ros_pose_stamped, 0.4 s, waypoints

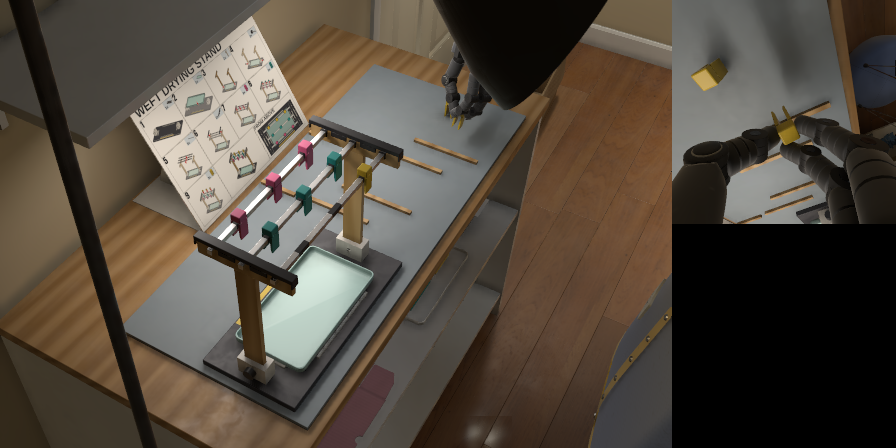R 634 -632 106, 4 32 -95, -83 54 15, 5, tips 0 -15 177, 15 20 178, -15 6 177. Base. Camera 248 908 1318, 29 -64 -71, -91 -41 0
pose: {position: {x: 0.6344, y: -0.6322, z: 0.1064}, orientation: {x: -0.459, y: 0.874, z: 0.134, w: 0.092}}
gripper: {position: 0.0055}
thumb: {thumb_x: 0.0000, thumb_y: -0.0149, thumb_z: 0.1766}
index: {index_x: 0.0152, index_y: 0.0197, index_z: 0.1783}
middle: {middle_x: -0.0152, middle_y: 0.0064, middle_z: 0.1768}
base: {forward: 0.0000, left: 0.0000, turn_left: 0.000}

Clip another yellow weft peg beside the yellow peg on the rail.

pose: {position: {x: 0.6550, y: -0.5259, z: 0.2114}, orientation: {x: -0.465, y: 0.864, z: 0.104, w: 0.164}}
gripper: {position: 0.0000}
thumb: {thumb_x: 0.0000, thumb_y: -0.0053, thumb_z: 0.1726}
index: {index_x: 0.0152, index_y: 0.0082, index_z: 0.1748}
middle: {middle_x: -0.0152, middle_y: 0.0038, middle_z: 0.1756}
base: {forward: 0.0001, left: 0.0000, turn_left: 0.000}
